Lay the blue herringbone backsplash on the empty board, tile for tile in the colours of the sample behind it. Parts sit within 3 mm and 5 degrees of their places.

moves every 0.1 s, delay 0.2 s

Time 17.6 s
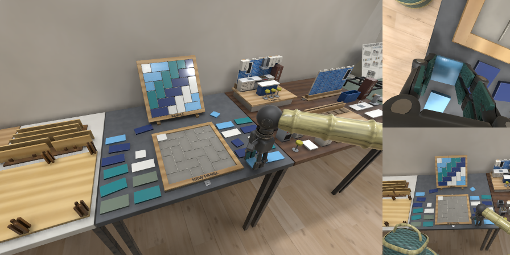C539 R568644372500600500462500593047e667572307

R459493517500502500500e474491539
R455501519e468494543
R458506518501502500500e470496538
R465506514e473499531
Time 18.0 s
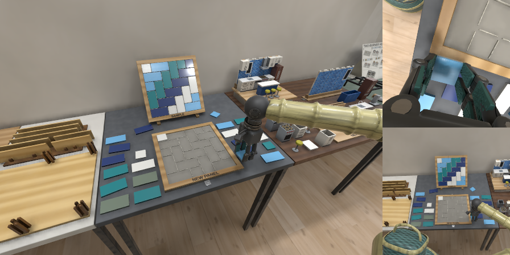C539 R553640379500600499465501594047e656568323

R475505510500502501500
R484504506500502501500
R492502503
hold
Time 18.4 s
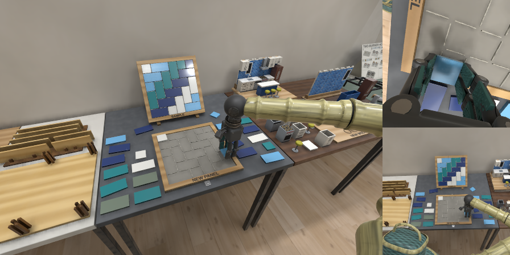C539 R540643384500600499467501595047e647568334

hold
hold
R500504500500500499500
R501508500
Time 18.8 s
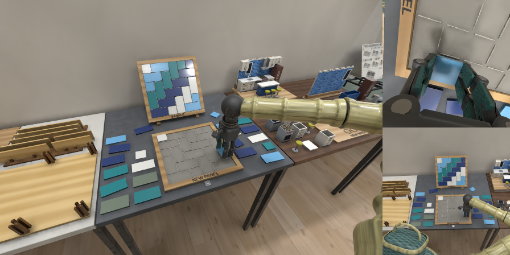C539 R538643385500600500468500595047e647568334

R500509500
R500508499500500500510
R500505499500500500509
hold
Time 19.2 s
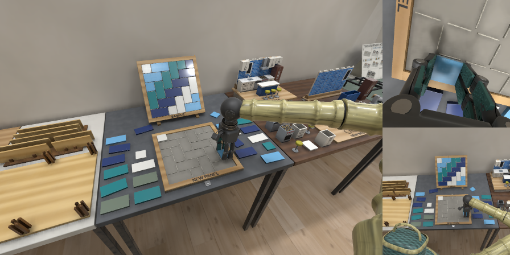C539 R539647385500600500468500595049e646569334

R499499500
hold
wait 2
R500495500
R500491501
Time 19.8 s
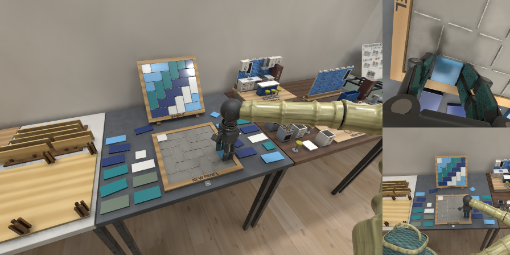C539 R539647385500600500468500595056e646569334

R502487505
R504486512
R508487522500499500500e500498500
R512490530e498501502
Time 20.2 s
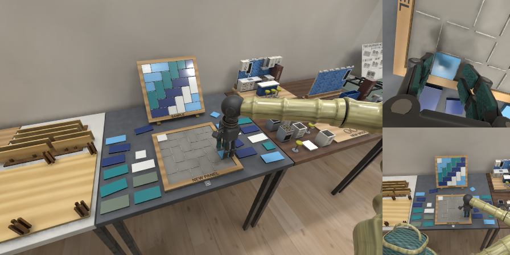C539 R540642388500600500468500595056e647567334

R516495539e496500504
R518499545e494500506
R518503547e492501508
R518505545e491502509
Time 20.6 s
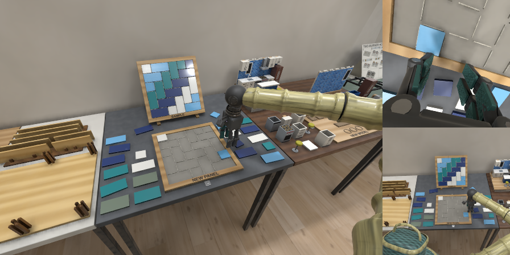C539 R546640404500600499467501594056e645567336

R516507540501499499500e490504510
R513508533
R509508524
R505506515
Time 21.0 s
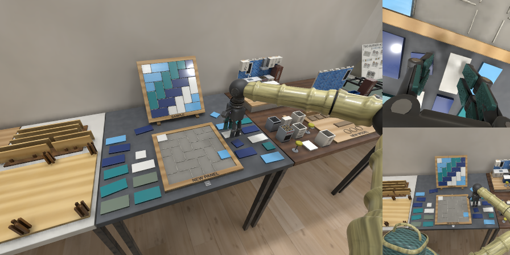C539 R553643421500600499466501594056e640568340

R502503507
hold
hold
hold
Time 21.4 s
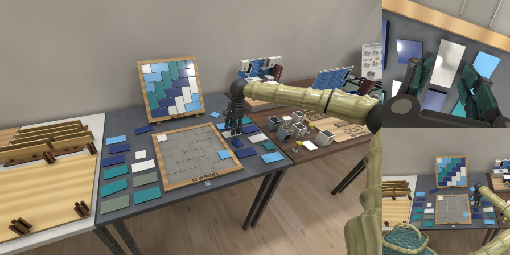C539 R554645426500600500466501594056e639569341

R499507499
R499514500
R499514500
R499509500
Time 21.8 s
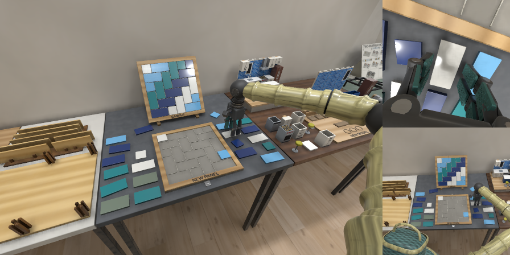C539 R554648426501600500466500594056e639569342

R499504499
hold
hold
R500499500500500500485
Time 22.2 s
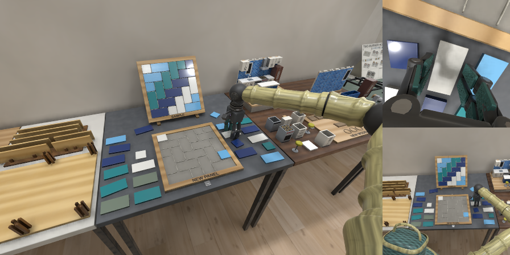C539 R554650426501600500466500594056e638570342

hold
hold
hold
hold
